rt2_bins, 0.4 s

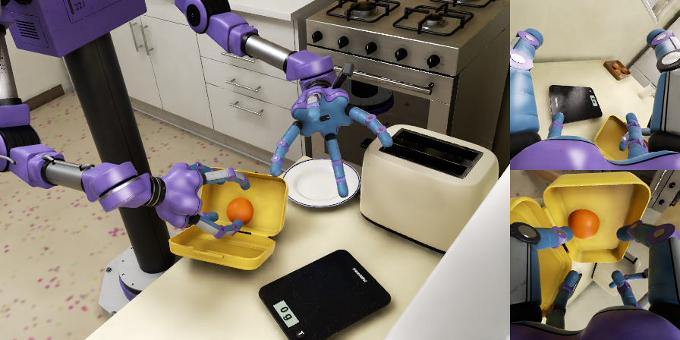R 653 -245 105, 32 74 -59, 60 33 73, 100, tips 0 -60 179, 60 0 179, 0 60 179, -60 0 179. L 874 -174 250, 53 -84 -15, -13 -26 96, 195, tips 0 110 179, 110 0 179, 0 -110 179, -110 0 179. Camera 1239 -896 832, -49 64 -60, 84 54 -11

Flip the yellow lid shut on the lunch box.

0 124 147 111 128 128 128 119 128 128 128 128 128 128 128 128 128 128 128 128 128 128 128 128 128 128 0 128 128 128 128 128 128 128 128 128 128 128 128
